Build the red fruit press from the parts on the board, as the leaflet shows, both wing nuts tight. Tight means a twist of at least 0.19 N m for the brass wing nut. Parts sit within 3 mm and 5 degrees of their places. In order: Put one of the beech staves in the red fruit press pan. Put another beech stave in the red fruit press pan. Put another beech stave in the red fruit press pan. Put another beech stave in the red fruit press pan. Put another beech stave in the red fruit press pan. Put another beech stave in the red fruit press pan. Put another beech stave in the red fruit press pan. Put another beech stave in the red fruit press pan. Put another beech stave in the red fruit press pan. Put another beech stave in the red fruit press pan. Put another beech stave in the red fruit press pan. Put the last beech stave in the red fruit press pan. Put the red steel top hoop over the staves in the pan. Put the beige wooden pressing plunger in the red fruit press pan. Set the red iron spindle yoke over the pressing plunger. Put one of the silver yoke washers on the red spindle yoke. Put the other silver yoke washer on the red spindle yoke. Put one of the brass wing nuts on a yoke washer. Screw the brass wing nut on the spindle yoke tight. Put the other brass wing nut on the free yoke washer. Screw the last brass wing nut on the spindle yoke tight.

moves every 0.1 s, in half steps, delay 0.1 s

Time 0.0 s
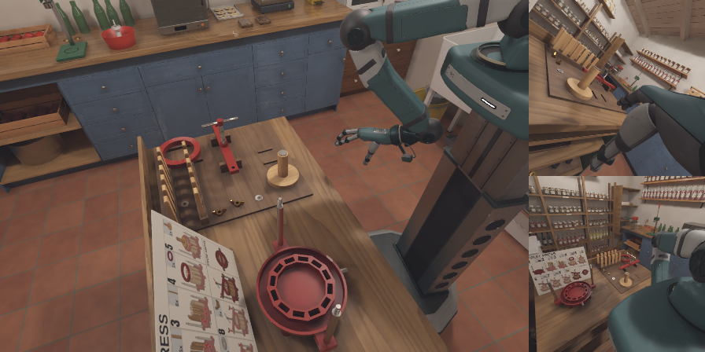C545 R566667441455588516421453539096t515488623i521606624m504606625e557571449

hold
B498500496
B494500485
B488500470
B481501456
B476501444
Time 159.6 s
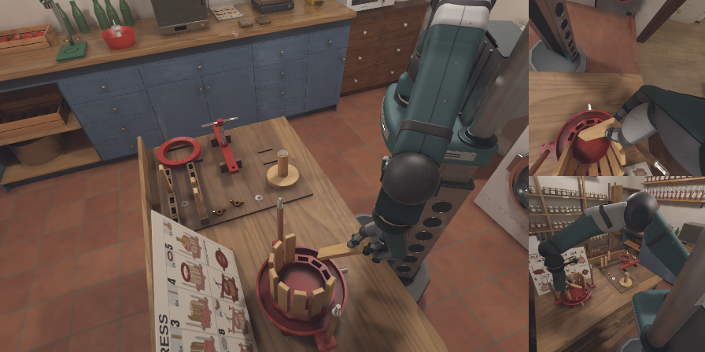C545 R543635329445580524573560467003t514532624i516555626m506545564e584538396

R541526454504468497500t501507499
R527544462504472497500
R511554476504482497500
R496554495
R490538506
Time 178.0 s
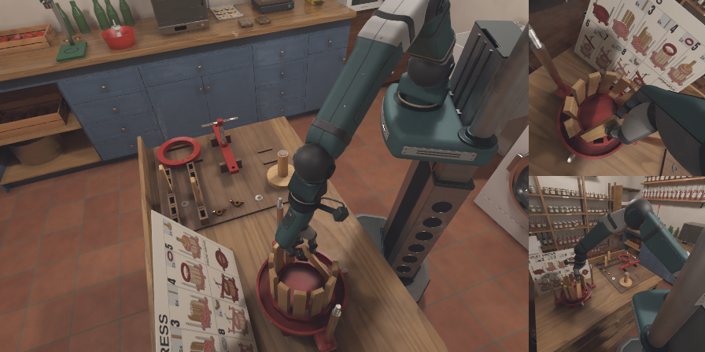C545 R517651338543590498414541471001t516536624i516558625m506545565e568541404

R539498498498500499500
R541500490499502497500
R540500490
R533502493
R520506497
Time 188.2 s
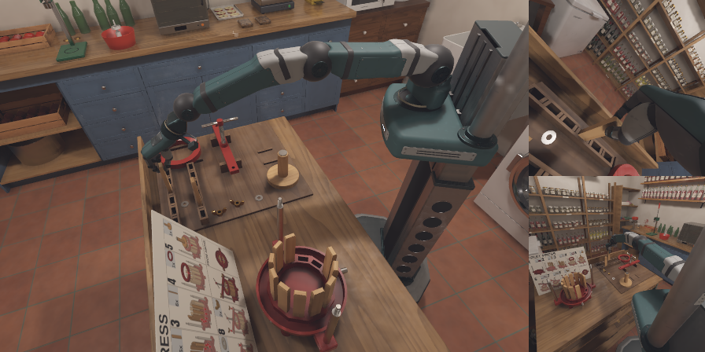C545 R411654416488599511406493467001t515534624i516557625m507544567e528584437

R550444509
R573452512
R592462515
R599470510501498498500
R601472502502496496500
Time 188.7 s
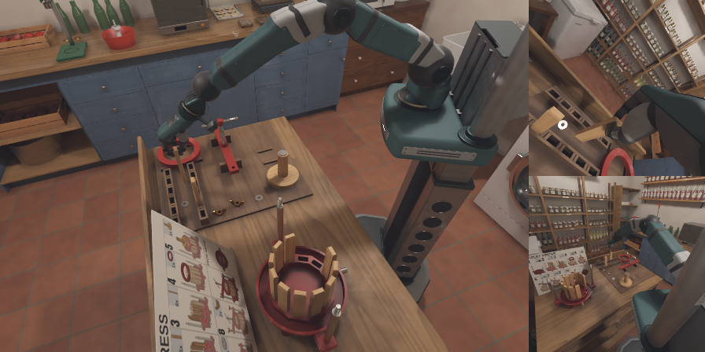C545 R428641419488599511406492467001t515534624i516557625m507544565e538556439

R598474491505492496500
R597476480506488494500
R596478470507486495500
R595480463507482495500
R593482454508480493500
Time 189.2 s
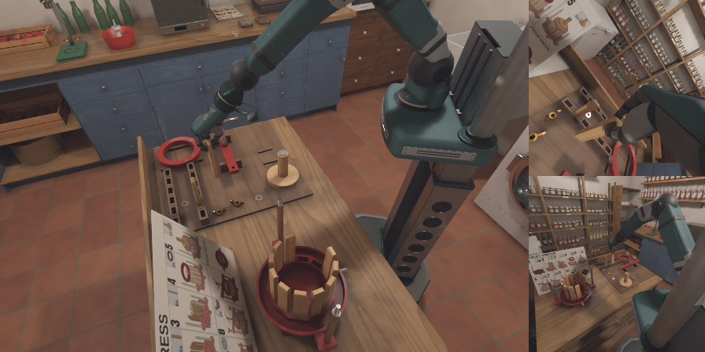C545 R455634414488598514410495457001t515534624i516557625m507544565e555535439

R591482449508478493500
R589482448509476496500
R588482445509476496500
R589482444508474493500
R589484444510474494500
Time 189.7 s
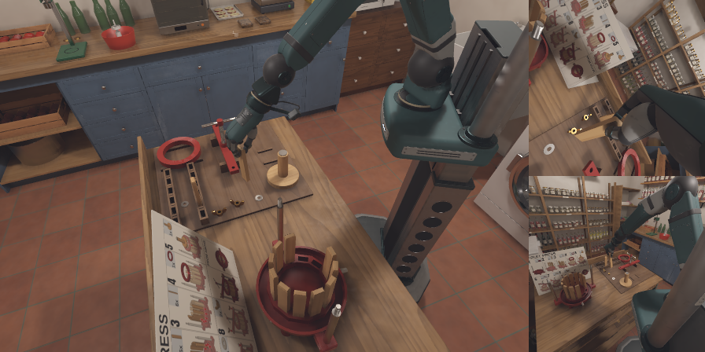C545 R479629402488597520421502439001t515534624i516557625m507544565e571524436

R589484444509472496500
R589484441509472496500
R585488435509470496500
R581492425508468498500
R572498416508468498500
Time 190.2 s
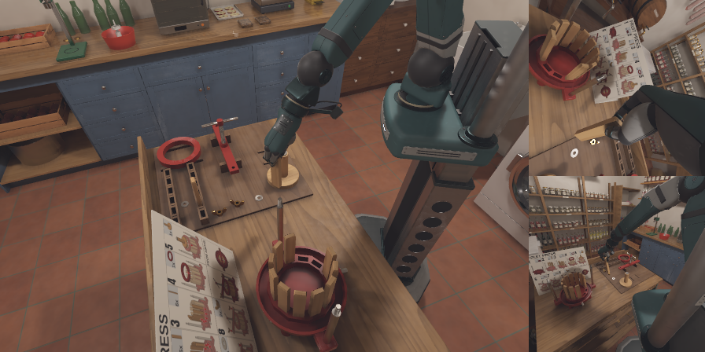C545 R502625387484596524440510420001t515534624i516557625m507544565e584518436

R564502410508468498500
R552508403506468497500
R544514397505470498500
R533518393505472498500
R526520392505474498500
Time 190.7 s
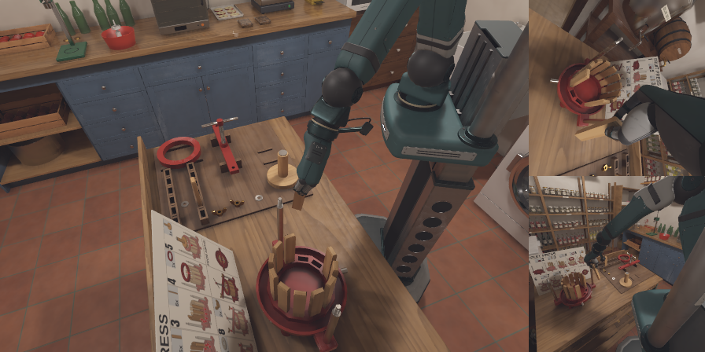C545 R516627364478594525466517408001t515534624i516557625m507544565e586519428

R522524391504476500500
R521528398503478499500
R515544422502484501500
R508560452502490501500
R504560480
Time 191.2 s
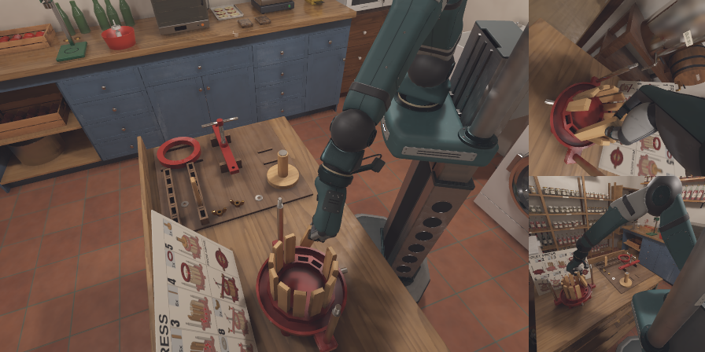C545 R520636340474593525483521404001t515534624i516557625m507544565e580528413

R502550496
R501528503
hold
R500500500
hold
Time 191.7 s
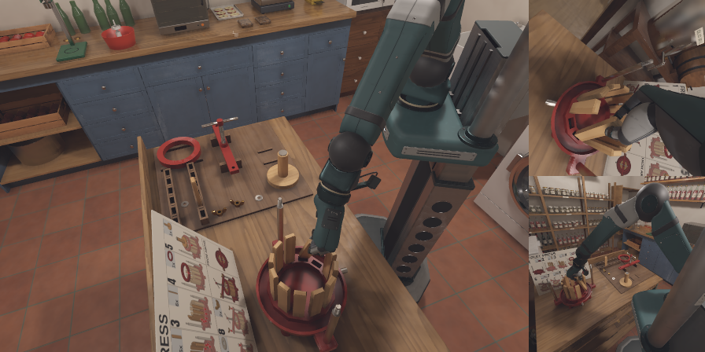C545 R520645339474593525484521404001t515534624i516557625m507544565e577532408

hold
hold
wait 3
R496506500498504499500
R493514501
R493516501
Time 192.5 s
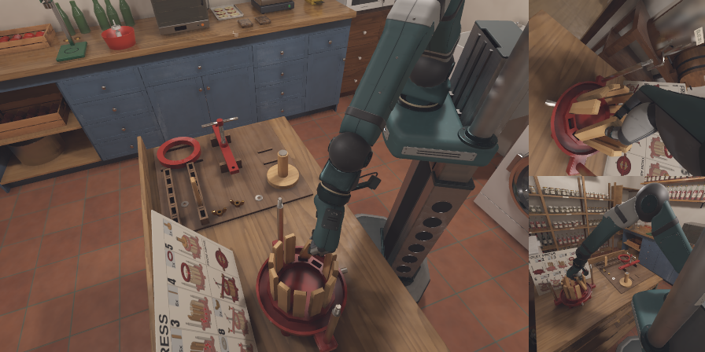C545 R520645339474593524483521404001t515534624i516557625m507544565e577533407

R497512501500502500500
hold
R502502501500500500500
R504500497
R506500497
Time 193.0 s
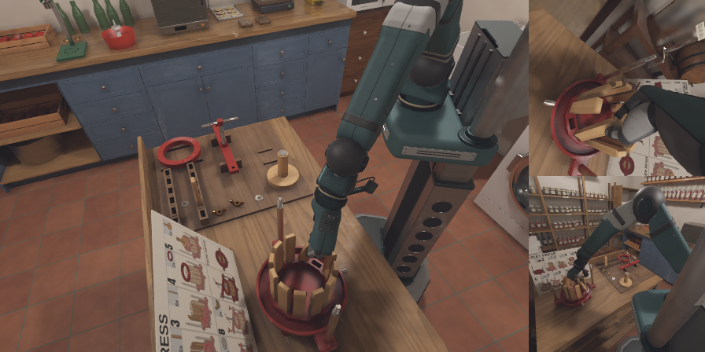C545 R519648339475594525482520404001t515534624i516557625m507544565e576534406

hold
hold
R499504502
R500508504
R503506511
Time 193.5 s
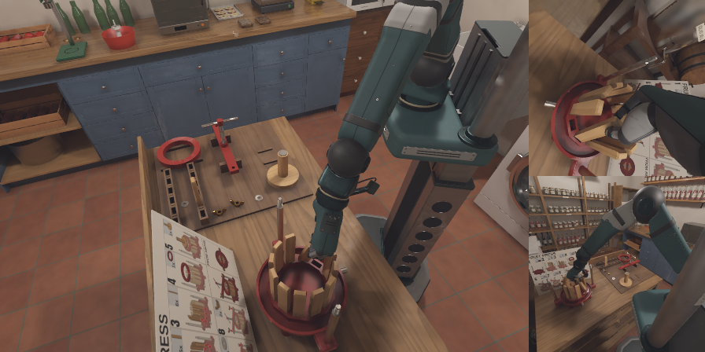C545 R520649339475594524482520404001t515534624i516557625m507544565e576534406

R503502520
R495502527502500501500
R486502526503498504500
R485504524
R488504523502500501500
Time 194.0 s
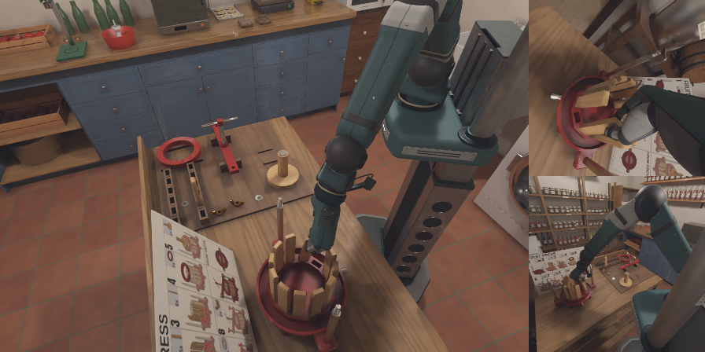C545 R519650344474593525482521404002t516534624i516557625m507544565e575533408

R492504519502500501500
R495508509
R498508504
R499506502
R499504502
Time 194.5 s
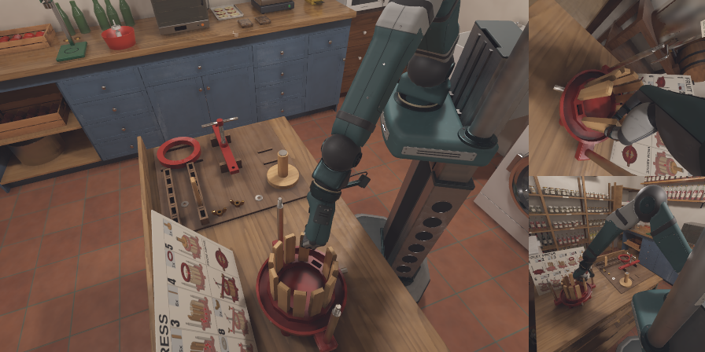C545 R517651347473593526482522404002t516534624i516557625m507544565e574533409

hold
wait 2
Rt500504499i500497499
Rt500499500i500499500
Rt500498500i500502500
Rt500496500i500504500
